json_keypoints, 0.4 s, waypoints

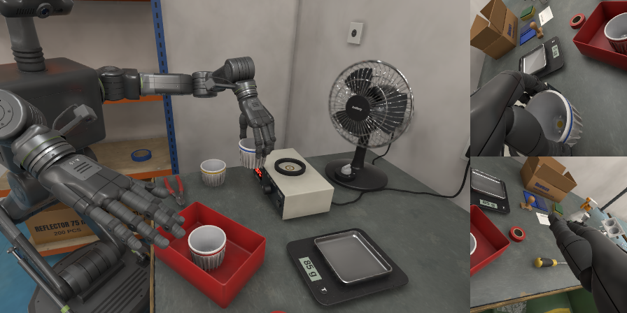R 594 -186 215, 20 4 -98, 96 19 20, 28, tips 55 104 74, 26 140 101, 4 153 102, -17 142 101, -40 122 85. L 595 242 178, 0 0 -100, -86 52 0, 73, tips 16 -3 125, 21 -89 125, 3 -92 125, -13 -88 121, -27 -84 111. Camera 889 -369 512, -44 77 -47, 87 50 1
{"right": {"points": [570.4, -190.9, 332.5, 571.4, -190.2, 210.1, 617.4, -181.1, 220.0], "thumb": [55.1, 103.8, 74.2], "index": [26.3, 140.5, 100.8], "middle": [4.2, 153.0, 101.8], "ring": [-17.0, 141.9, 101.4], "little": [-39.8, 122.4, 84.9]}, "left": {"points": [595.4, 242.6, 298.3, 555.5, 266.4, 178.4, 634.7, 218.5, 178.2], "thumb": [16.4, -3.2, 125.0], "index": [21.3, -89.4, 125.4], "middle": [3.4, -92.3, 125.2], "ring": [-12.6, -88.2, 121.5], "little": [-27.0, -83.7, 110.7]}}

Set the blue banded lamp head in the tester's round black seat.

{"right": {"points": [570.7, -190.7, 332.4, 571.5, -189.9, 210.0, 617.8, -180.8, 219.8], "thumb": [55.2, 103.7, 74.2], "index": [27.0, 143.2, 97.1], "middle": [4.2, 152.6, 102.5], "ring": [-17.3, 145.0, 97.3], "little": [-39.9, 122.4, 85.0]}, "left": {"points": [657.5, 300.7, 303.2, 621.2, 314.2, 183.1, 695.0, 288.4, 183.3], "thumb": [19.1, -59.1, 111.2], "index": [20.2, -54.9, 119.5], "middle": [4.5, -71.7, 122.2], "ring": [-11.8, -79.6, 120.9], "little": [-27.9, -87.6, 109.0]}}
